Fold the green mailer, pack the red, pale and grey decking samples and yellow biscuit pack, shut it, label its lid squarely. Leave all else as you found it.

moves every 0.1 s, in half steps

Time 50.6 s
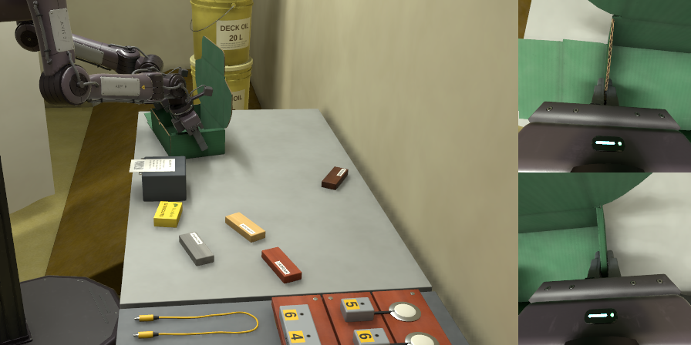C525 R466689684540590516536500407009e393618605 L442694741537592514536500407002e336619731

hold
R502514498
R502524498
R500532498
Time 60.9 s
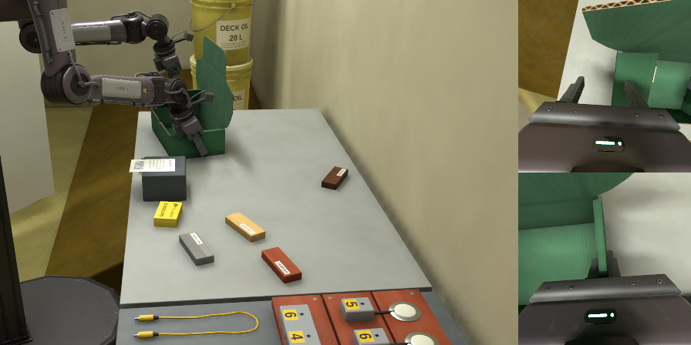C525 R466694684538591515536500407009e393618607 L441667749528595511536501407075e339619726

L521518450506500483500
L518528458504500484500
L513534467504502486500e484498526
L507538477503502490500
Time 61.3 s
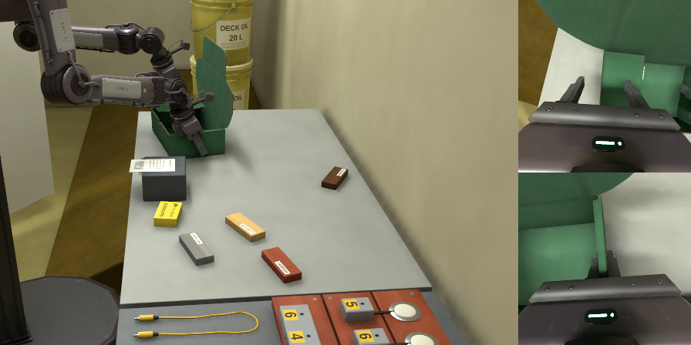C525 R466694684538591515536500407009e393619607 L444674741539591515536500407074e334619731

L503542490
L500542500500500500460
L499540508500500500460
L497536510500500500460
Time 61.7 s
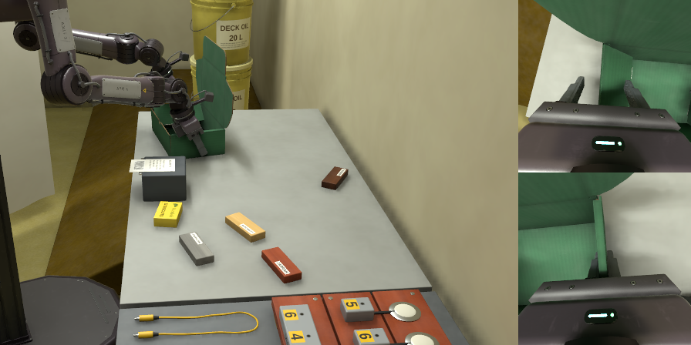C525 R466694684538591515536500407009e393619607 L444682741540591515536500407074e334619733

L497530508
L497528508502498502460
L499524506502500500460
L499520506
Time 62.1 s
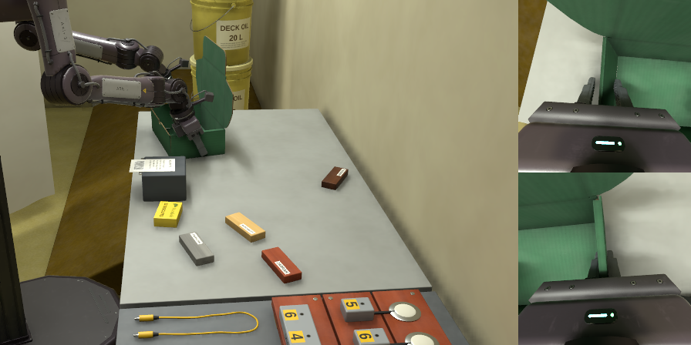C525 R466694684538591515536500407009e393619607 L444687741541590515535499407035e334618732

L497520508
L497518508
L497514510502498502482
hold
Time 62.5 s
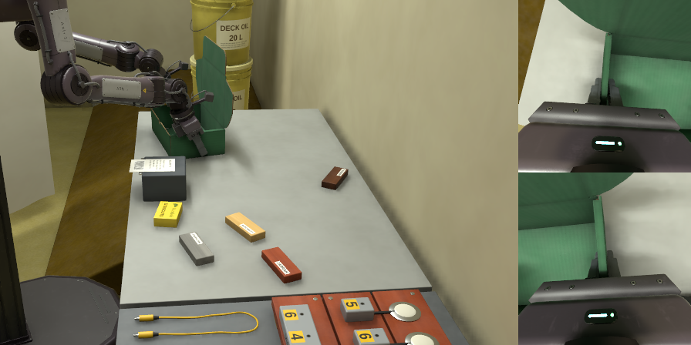C525 R466694684538591515536500407009e393619607 L444689741540590515536499407012e334618733

hold
hold
L500516502502500502497
L500526502
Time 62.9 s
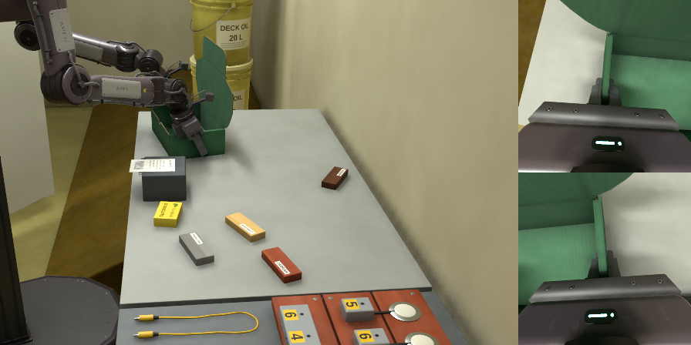C525 R466694684538591515536500407009e393619607 L444689742541590516536500407010e335618733

L498534500
L496536499
L494534497
L494534497497500504496
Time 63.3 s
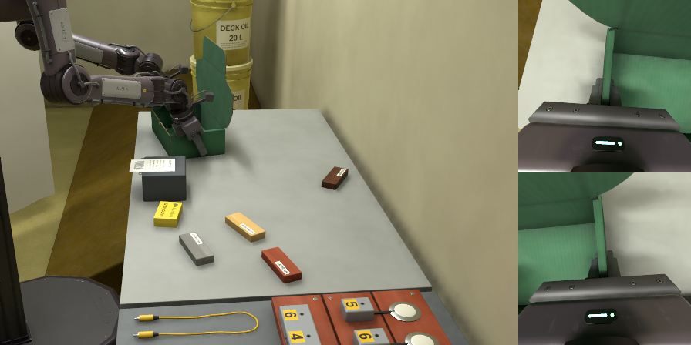C525 R466694684538591515536500407009e393619607 L444692742541590516536500407009e335618733

L492536497497500504508
L492540497
hold
L492540497
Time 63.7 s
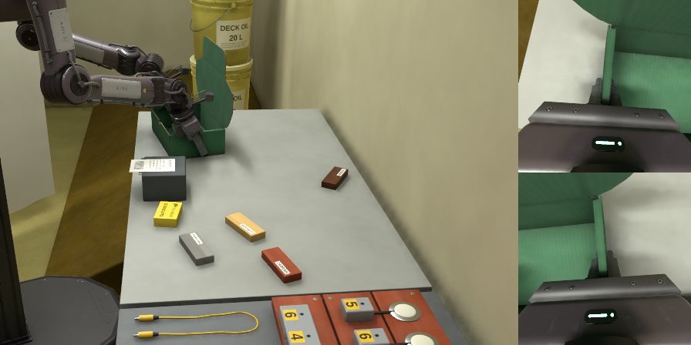C525 R466694684538591515536500407009e393619607 L444693742539591515537500407010e336618732

hold
hold
hold
hold
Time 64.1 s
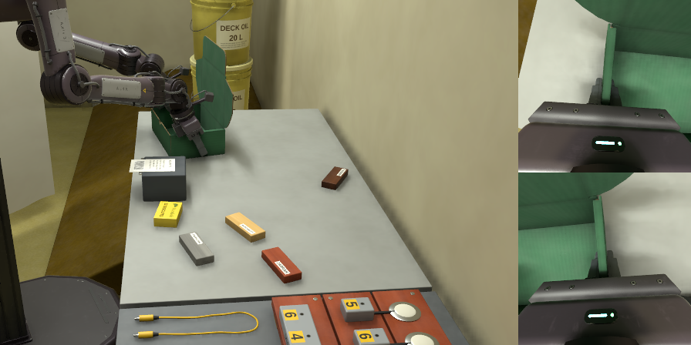C525 R466694684538591515536500407009e393619607 L444693742538591515537500407009e337618732

R504502501500500500500 L504502501500500500500
hold
hold
hold
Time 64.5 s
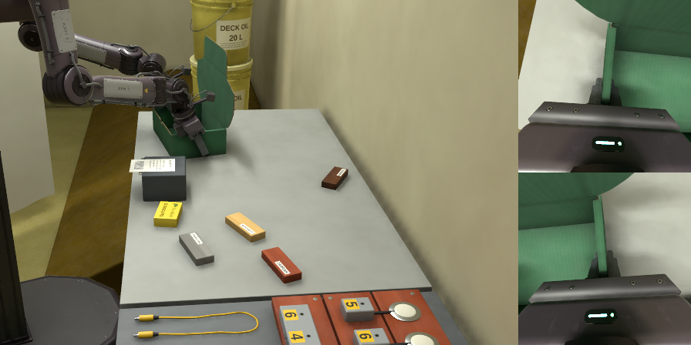C525 R466694685537592515536500407009e393619607 L444693742537592515537500407009e336619732

hold
R498498500 L498498500500500500500
hold
hold
hold
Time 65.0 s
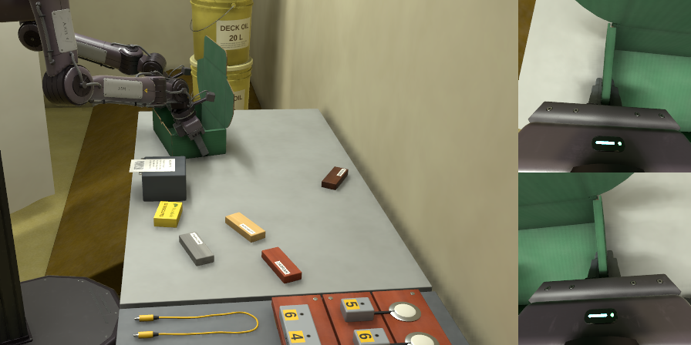C525 R466694685537592515536500407009e393619607 L444693742537592514536500407009e336619732

R498498500500500500521 L498498500500500498521
hold
hold
hold
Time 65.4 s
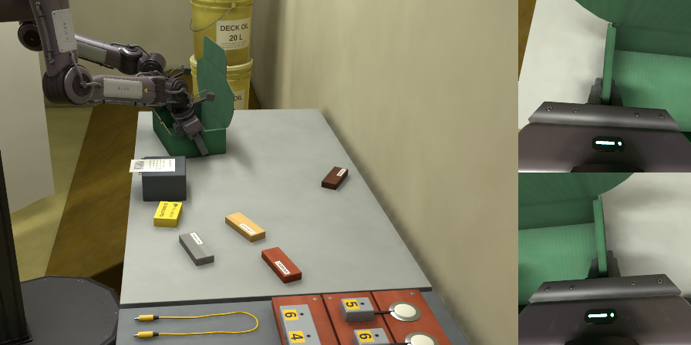C525 R466693685538591515536500407009e393619607 L444693742537592514536500407012e336618732

hold
R498502498
hold
R496482497501498496500 L496482497503500496500
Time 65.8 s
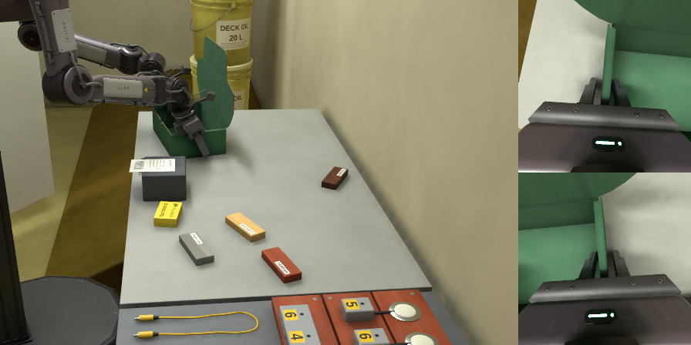C525 R466693685537592515536500407030e393619607 L444693742538592514536500407030e336618732

R495454495501498494500 L492454497
R495426493 L490426497
R495412493 L490408499
R497414479 L476410513500500498500
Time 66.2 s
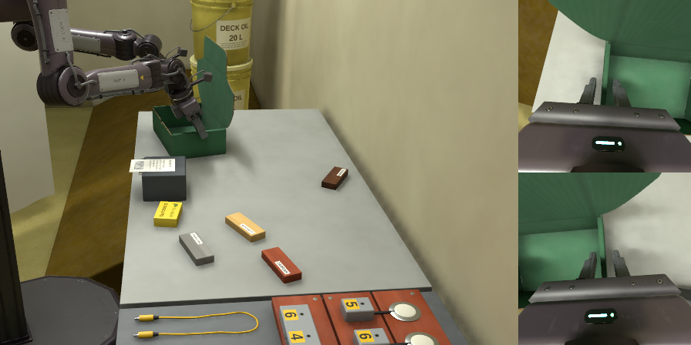C525 R466676683540591516537500407030e392618602 L442675742539591515536500407030e331619732

R496424457500498498500 L452428530502498498500
R495444433500494498500 L430452543502494498500
R493466416502492498500 L417472549500494498500
R492478408503492496500 L410484550500494498500
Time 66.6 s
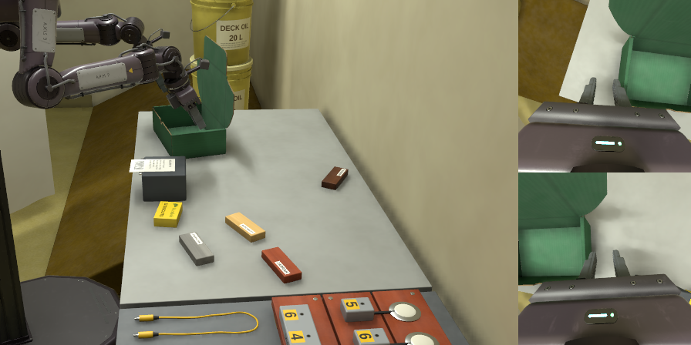C525 R465666670540590518540500409030e380617595 L429666750540590517539500408030e317618729

R495480406501492496500 L410486552503492496500
R496480409501490496500 L412486553503492496500
R496482409503492496500 L414486553502492498500
R497488433500494498500 L414486553500492498500
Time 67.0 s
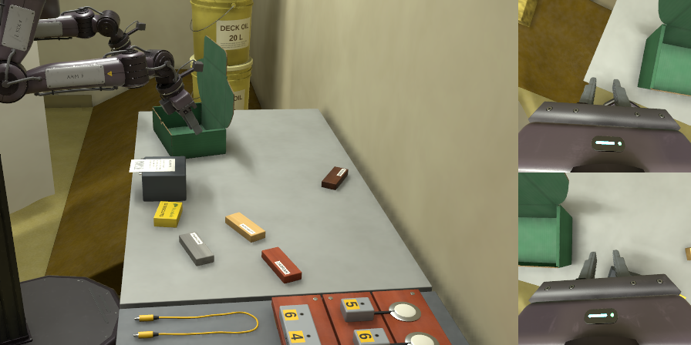C525 R464661648541588522547501412030e361615600 L407663763541589521545500411030e303616720

R498496471 L416486553500492498500
L441490536
L474496515502498500500
hold
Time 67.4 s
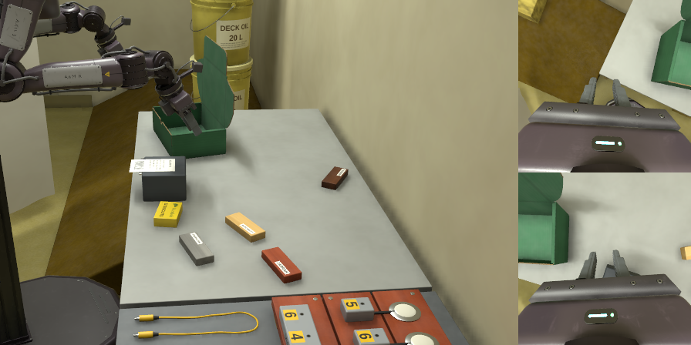C525 R464661646541588522548500412030e359615602 L397661769541588522547500412030e301614709

hold
hold
hold
hold
R496498497 L496498497
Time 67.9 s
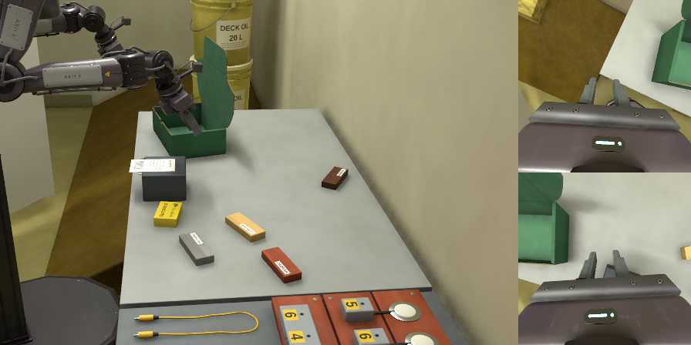C525 R464661646541588522548500412030e359615602 L397661769541588523548500412030e300614710

hold
R496498497 L496498499
hold
hold
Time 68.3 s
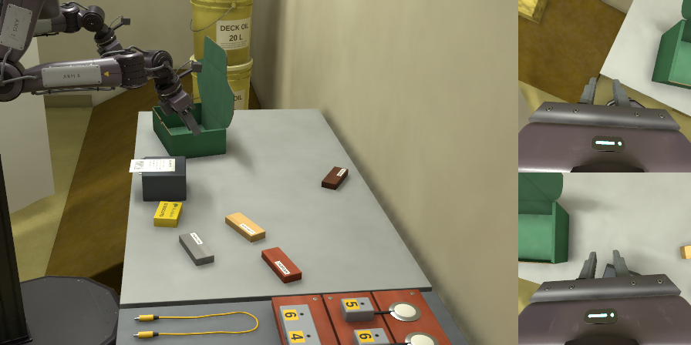C525 R463661646541589522548500412030e359615602 L397661769541588523548500412030e300614709

B500499501
B498494511
B495485527
B491476543
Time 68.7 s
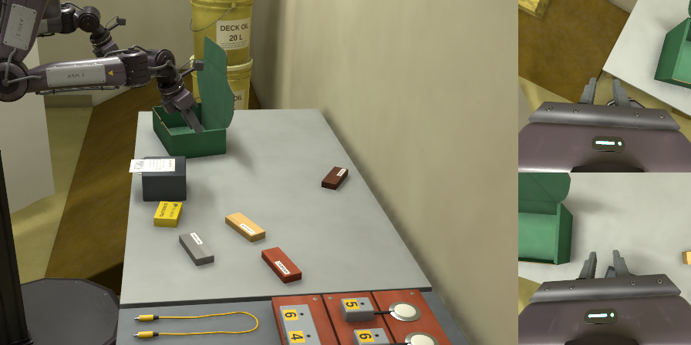C525 R464661650540589524553500415030e361615600 L391661769540588524552500415030e299614705

L499496490 B489469555
B488465563
R501500496 B488464564
B489466560
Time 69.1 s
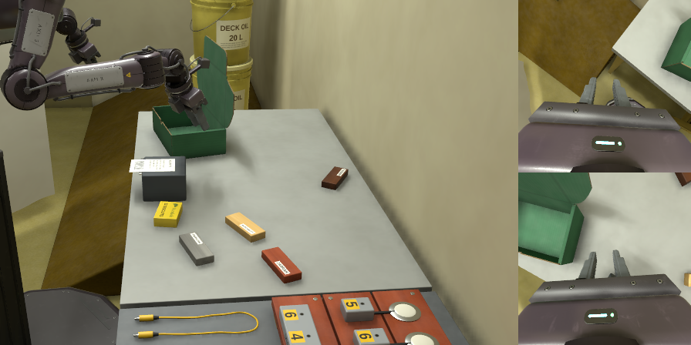C525 R467661655535588531566500425030e375615590 L375661760535588531566500425030e294614681

B491472551
B494480537
B497489520
hold
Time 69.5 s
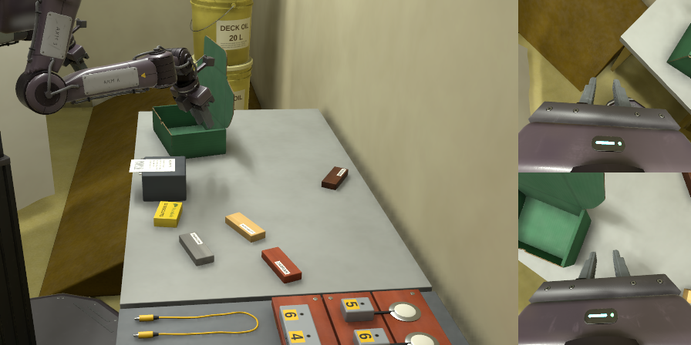C525 R469661660531588535574500433030e385615584 L366661754531588535574501433030e294614666

hold
hold
hold
hold
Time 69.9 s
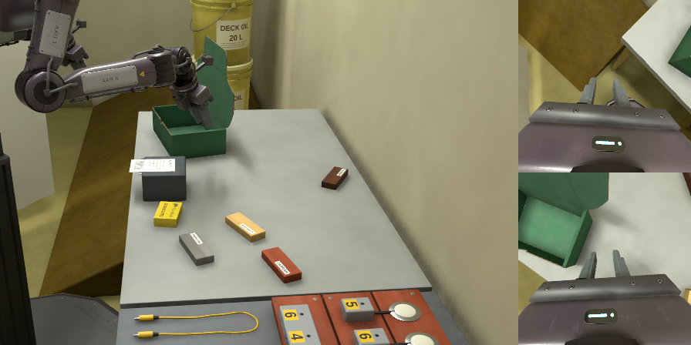C525 R469661661531589534574500433030e385615585 L365661755531588535574500433030e294614666

hold
hold
hold
hold
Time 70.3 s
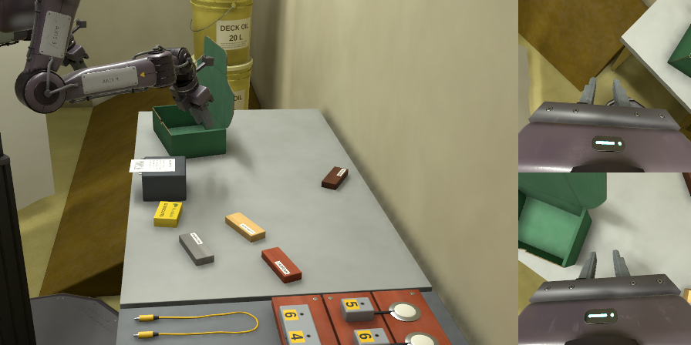C525 R469661661531588535574500433030e385615585 L365661755531588535574500433030e294614666

R508502473500516502539
R519504446501530506500
R523504437501534508500
R523504438501536508500
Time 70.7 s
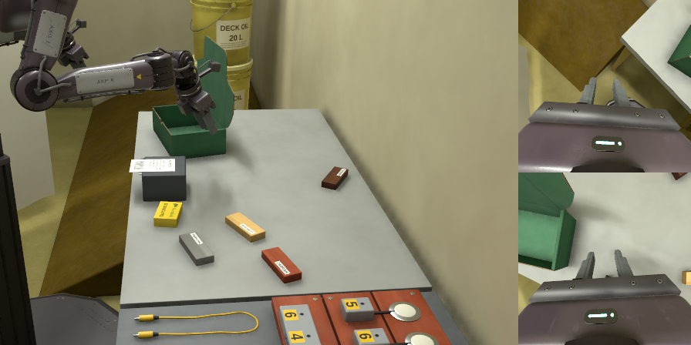C525 R473662650534590528558503419044e381614587 L365661755531588535574500433030e294614666

R522504440499536506500
R522506440499536506500
R521506438501536506500
R521504438501536506500
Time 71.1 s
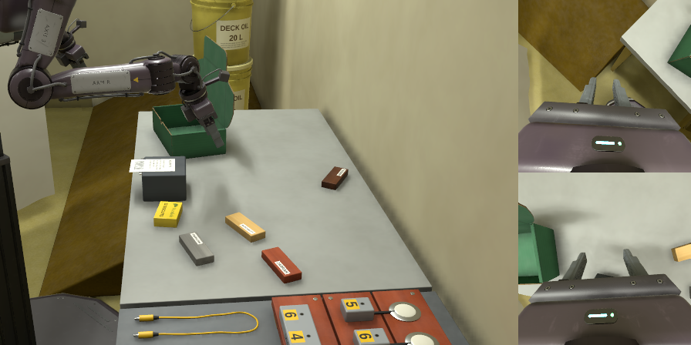C525 R478664637535592519534506406069e378614590 L365661755531588535574500433030e294614666

R521504438499534506500
R523504438499534508500
R521504438501536508500
R520504440501536506500
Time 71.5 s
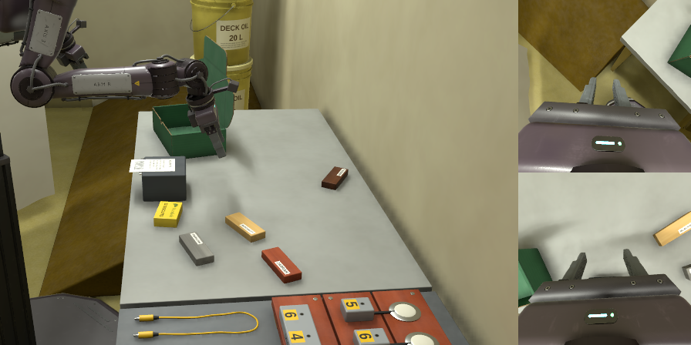C525 R482665625534593511510508401069e378616597 L365661755531588535574500433030e294614666

R521504438499536506500
R521504438499534508500
R521504438499534508500
R520504440499536506500
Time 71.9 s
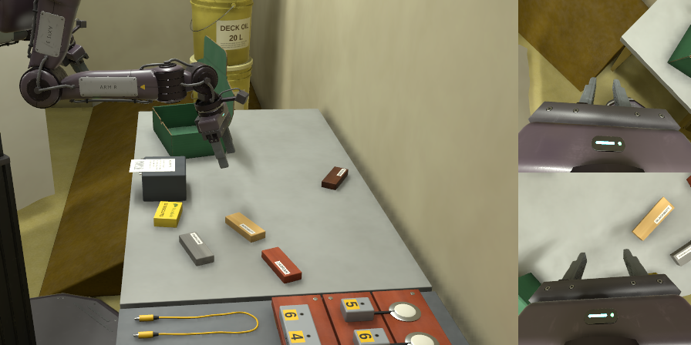C525 R487666610530595501480507402069e382617602 L365661755531588535574500433030e294614666

R521504438499536506500
R519504438501536506500
R518504440501534506500
R518506440499534508500
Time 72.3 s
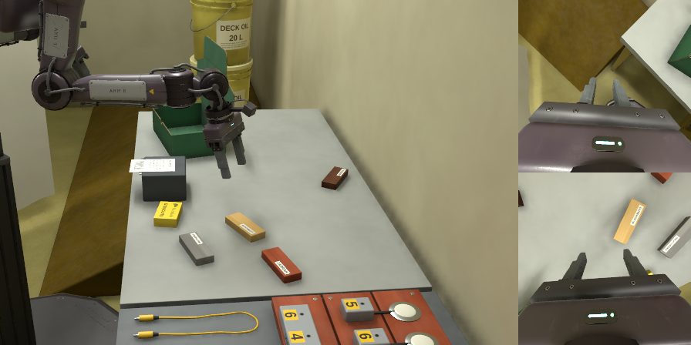C525 R491667599525597495457506410069e388619603 L365661755531588535574500433030e294614666

R518504440499536506500
R518506442499536506500
R516512444499534508500
R517520448501534506500
